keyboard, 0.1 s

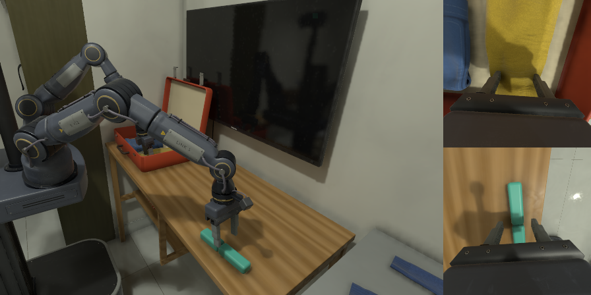R 43 514 555, 10 99 -10, -71 0 -70, 61. L -349 551 1155, 11 99 9, 62 0 -79, 71. Base. Camera 581, 2 39 92, 100 -6 0

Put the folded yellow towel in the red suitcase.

L> w1 z5
